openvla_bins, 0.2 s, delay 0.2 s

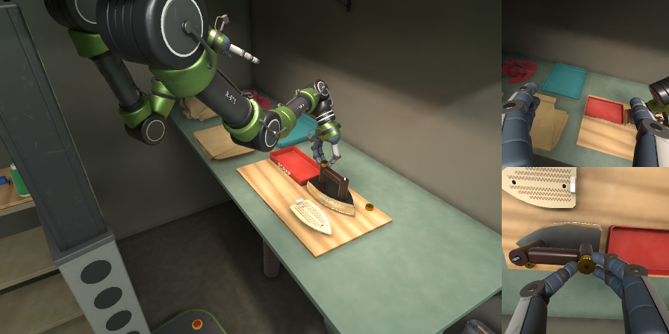R 258 -21 1113, 5 83 55, -60 -42 69, 18, tips 0 -18 146, 12 17 148, -12 17 148. L -32 -384 1112, 67 19 71, 61 41 -68, 126, tips 0 75 145, 12 -74 147, -12 -74 147. Base. Camera 1646, -4 -84 -55

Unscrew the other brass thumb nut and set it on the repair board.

128 128 128 128 128 128 1 128 136 123 128 121 124 128 121 124 128 128 128 128 128 128 255 128 128 128 128 128 128 128 128 128 128 128 128
